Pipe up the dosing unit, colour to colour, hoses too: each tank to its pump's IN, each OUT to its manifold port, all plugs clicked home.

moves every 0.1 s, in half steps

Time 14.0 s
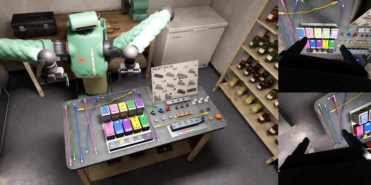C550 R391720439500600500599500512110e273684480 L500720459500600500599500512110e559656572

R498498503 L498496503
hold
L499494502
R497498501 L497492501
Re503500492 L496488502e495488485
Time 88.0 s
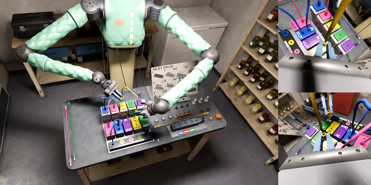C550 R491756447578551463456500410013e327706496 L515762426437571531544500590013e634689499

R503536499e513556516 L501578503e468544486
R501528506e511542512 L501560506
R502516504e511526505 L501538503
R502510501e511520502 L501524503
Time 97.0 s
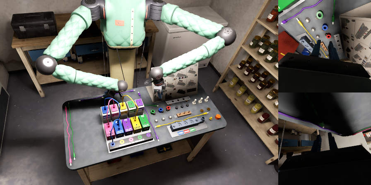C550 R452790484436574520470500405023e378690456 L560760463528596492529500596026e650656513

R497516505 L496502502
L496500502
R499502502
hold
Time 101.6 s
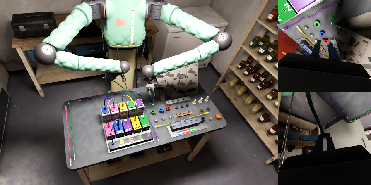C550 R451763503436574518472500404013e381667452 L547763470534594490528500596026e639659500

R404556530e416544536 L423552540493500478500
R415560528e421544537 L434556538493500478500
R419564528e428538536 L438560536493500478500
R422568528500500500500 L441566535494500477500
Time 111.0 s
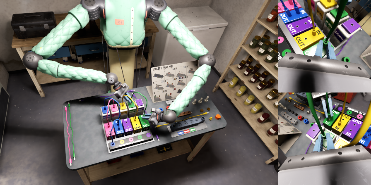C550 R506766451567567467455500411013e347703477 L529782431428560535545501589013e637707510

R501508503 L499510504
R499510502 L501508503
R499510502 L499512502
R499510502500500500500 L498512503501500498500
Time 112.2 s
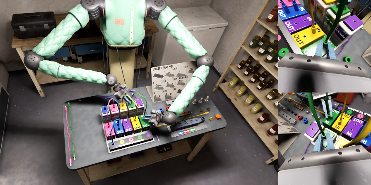C550 R506769451568565465455499411013e347706479 L529785431428559536545500589013e636709510

R501530503 L498532503
R501532503 L498534503
R501536503 L498538503
R501538503 L498536503
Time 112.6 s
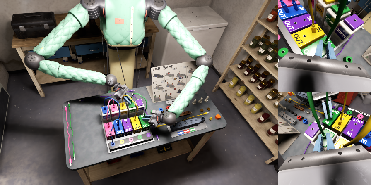C550 R506770451569564465455499411013e346707479 L529786431428559536545500589013e635710509

R501540503 L498540503
hold
hold
R501520503 L498526503
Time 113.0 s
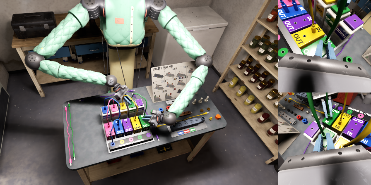C550 R506770451569564465455499411013e347708479 L529786431427558537545500589013e634711509

R501508503e511482483 L498512503
R501500503 L498504503
R499496504 L498500503
R499494504
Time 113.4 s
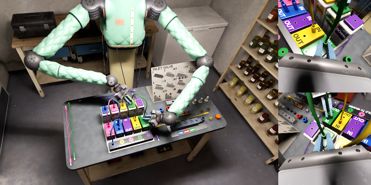C550 R506770451567567467456500410013e347705478 L529786431428559537545500589013e635710510

L498498503
hold
hold
R498496503
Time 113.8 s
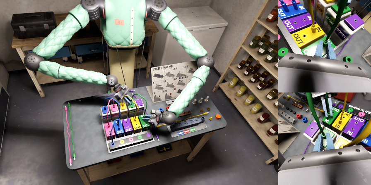C550 R506770451567567467455500411013e347705478 L529786431429560536545500589013e636709510

R498498503498500499510 L498498503498500499510
R498498503498500499508 L499498502500500500508
hold
hold
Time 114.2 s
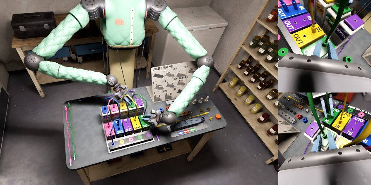C550 R506770451567566466455500411021e347705478 L529785431429560536545500589021e636709510

L499498502498500499500
L502492501494500491500
L506484502489500481500
L506486502488500475500e500458478
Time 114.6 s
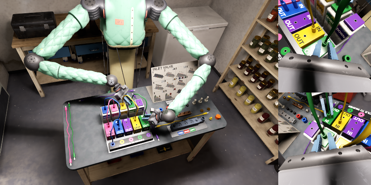C550 R506770451567566466455500411021e347706478 L530784431434568533545500589021e637706510

L503494502488500475500
L502500501486500474500
L500500500486500474500
L502500501489500473500
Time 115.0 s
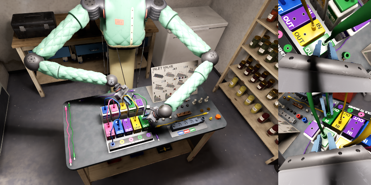C550 R506770451567566466455500411021e347706478 L530784430447581526545500589021e638697507

L502500501489500476500
L502498501491500485500
hold
hold
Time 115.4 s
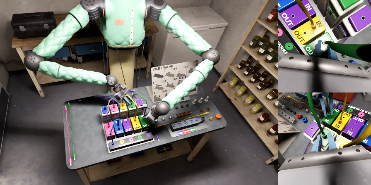C550 R506770451567566466455500411021e347706478 L531784430455587522545501589021e638693505

hold
L499498502500500500479
hold
hold
hold
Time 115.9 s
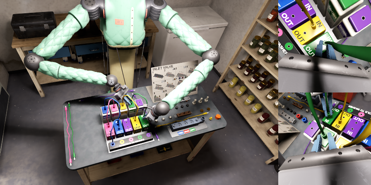C550 R506770451567566466455500411021e347706478 L531784430455587522545500589013e638693505

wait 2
L498506503
L498512503
L498520506
L498526506
L497530508501500498500
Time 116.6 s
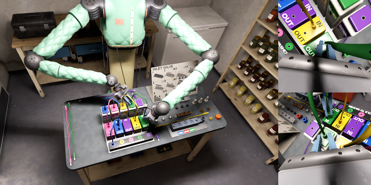C550 R506770452567566466455500411021e347706478 L531784430454586522545501589013e638693505

L497536508
L496538509
L498540511
L498540511
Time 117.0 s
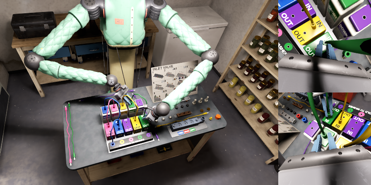C550 R506771452567566466455500411021e347706478 L531785430453586523545501589014e637695505

L498542511
hold
L498538511
L499520509
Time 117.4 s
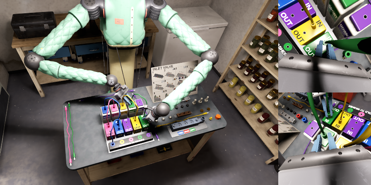C550 R506771452567566466455500411021e347706478 L531786430453585523545501589013e637695505

L499502504
L499494504e492490487
L499490504
hold
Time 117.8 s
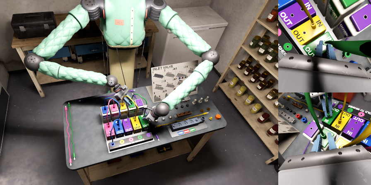C550 R506771451567566467455500411021e347706478 L531786430454586523545500589013e638693504

L501488503
hold
hold
L499496504
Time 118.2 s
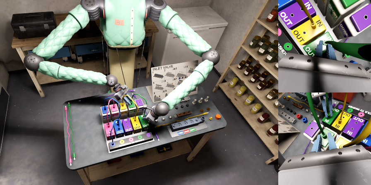C550 R506770451567566466455500411021e347706478 L530786430455587522544500590013e638693504

hold
hold
hold
R501500503500500500503 L499496504500500500510
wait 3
